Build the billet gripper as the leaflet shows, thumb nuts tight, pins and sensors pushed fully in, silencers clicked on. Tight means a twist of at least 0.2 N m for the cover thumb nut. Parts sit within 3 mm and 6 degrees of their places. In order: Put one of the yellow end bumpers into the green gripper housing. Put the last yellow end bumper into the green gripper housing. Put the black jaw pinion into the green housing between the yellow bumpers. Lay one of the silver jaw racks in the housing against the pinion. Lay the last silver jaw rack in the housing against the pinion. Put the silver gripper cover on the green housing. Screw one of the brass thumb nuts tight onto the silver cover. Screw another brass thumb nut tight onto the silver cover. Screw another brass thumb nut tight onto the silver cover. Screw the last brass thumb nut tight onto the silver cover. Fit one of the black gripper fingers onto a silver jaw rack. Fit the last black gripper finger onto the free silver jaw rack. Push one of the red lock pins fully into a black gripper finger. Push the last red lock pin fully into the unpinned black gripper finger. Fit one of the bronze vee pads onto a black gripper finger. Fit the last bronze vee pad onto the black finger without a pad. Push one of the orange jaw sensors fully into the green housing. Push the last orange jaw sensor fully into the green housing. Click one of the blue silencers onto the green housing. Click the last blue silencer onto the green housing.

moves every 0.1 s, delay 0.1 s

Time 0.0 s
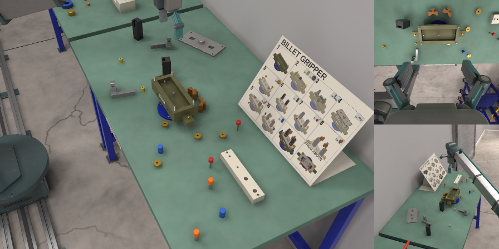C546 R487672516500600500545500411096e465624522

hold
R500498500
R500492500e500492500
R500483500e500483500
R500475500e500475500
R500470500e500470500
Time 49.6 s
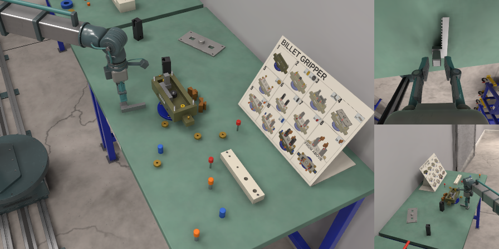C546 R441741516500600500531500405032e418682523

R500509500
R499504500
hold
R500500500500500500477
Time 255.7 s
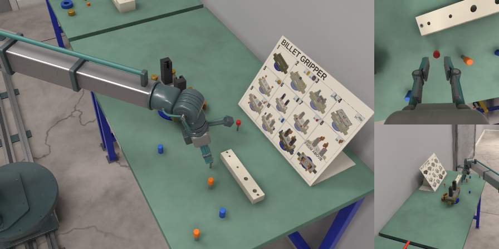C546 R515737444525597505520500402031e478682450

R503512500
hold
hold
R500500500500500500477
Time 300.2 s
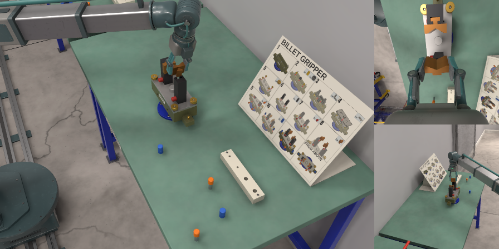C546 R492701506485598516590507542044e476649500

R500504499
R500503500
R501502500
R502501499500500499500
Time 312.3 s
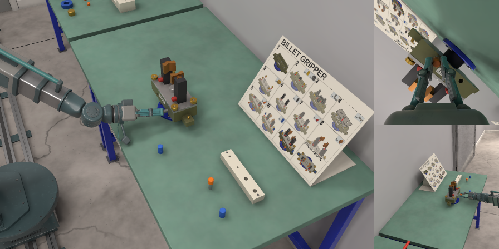C546 R475743496595520525469571563016e399722489

R506500503
R506501503
R506501503
R506500503
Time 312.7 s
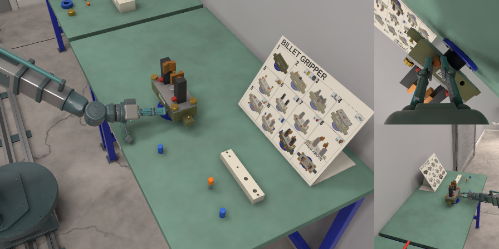C546 R477743497595520525469571563016e401722490

R506500503
hold
hold
R501501501501500500510
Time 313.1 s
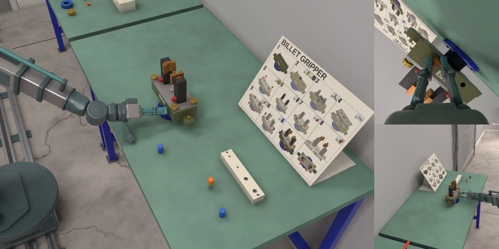C546 R478743497595520524469571563016e402722490

R500501500501500500508
hold
hold
hold
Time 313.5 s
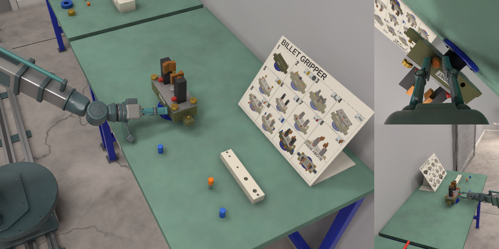C546 R478743498595520525469571564024e402722490

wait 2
R497499499
R494499497
R490499495
R487497493499500500500
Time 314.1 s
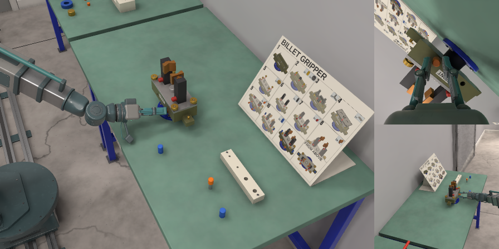C546 R477743497595520525469571564024e402722490

R486490491498499500500
R489484489494499500500
R497480485486497500500
R506480481475494500500
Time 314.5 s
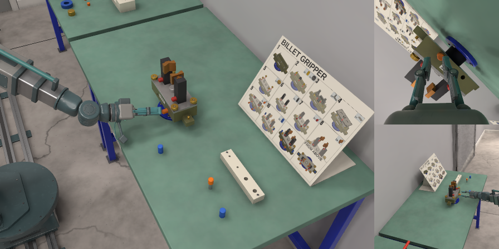C546 R473740494595520525468572561024e397719488

R515485474464490500500
R521491468455487501500
R524497464450483502500
R525499462449481503503
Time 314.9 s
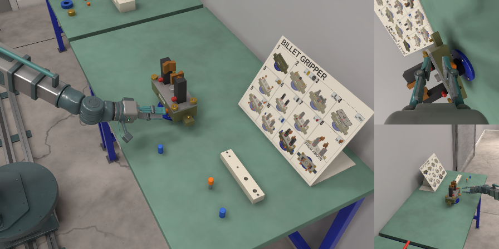C546 R477734486592531525463590524024e402709481

R525500462452479505500
R525500461455478506500
R524499461459477508500
R524499462462477510500
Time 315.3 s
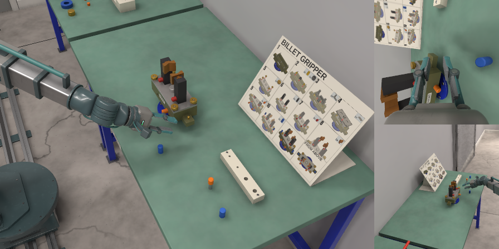C546 R487734470582553521461579452027e416700469

R524499462466477511500
R524500462470477512500
R524499461473478513500
R524499462476478514500
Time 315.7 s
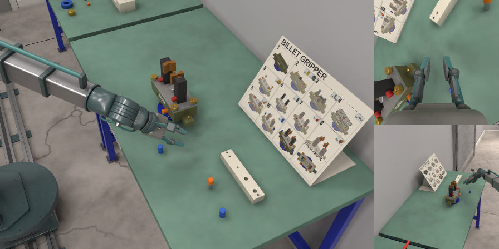C546 R495734456567572517472546416027e432691458

R524499462479479514500
R525499462481479514503
R525499462483480514500
R524499462485480514500
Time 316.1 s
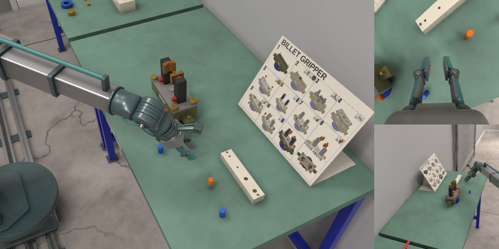C546 R503734444551585513489521403027e451684447

R523500464487481514500
R522502466489483513500
R518506472492487510500
R514509478494490507500
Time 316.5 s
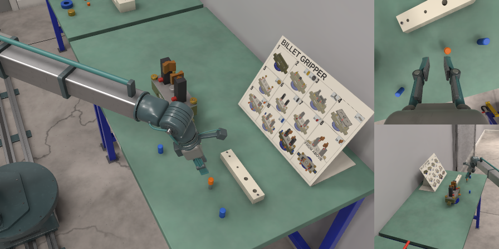C546 R511734430533594508511504401030e470679437

R508511487497494504500
R504510493498497502500
R501507498
hold
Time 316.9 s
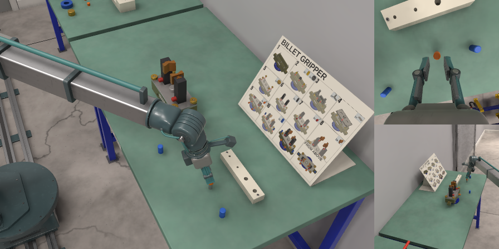C546 R515737424525597505520500402030e478681432

R500501500500500500500
R500500500
hold
R500501500
R502506501
R504513501
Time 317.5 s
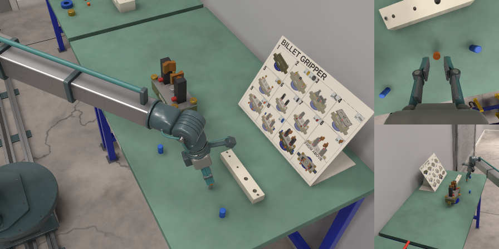C546 R515738424525597505520500402030e478682432

R505517501
R505517501
R503512501
hold
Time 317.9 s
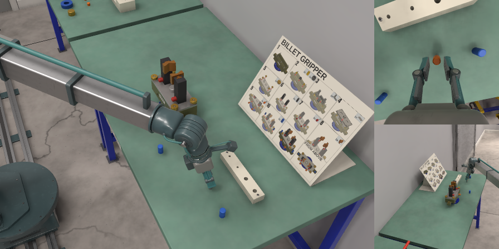C546 R516743424525597505520500402030e479687433

R500502500
R500500500500500500479
hold
hold
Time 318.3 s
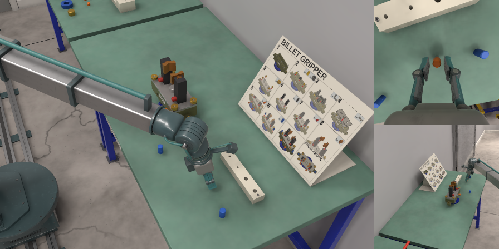C546 R517745425525597505520500402030e480688433

hold
hold
hold
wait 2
R498497502501502500500
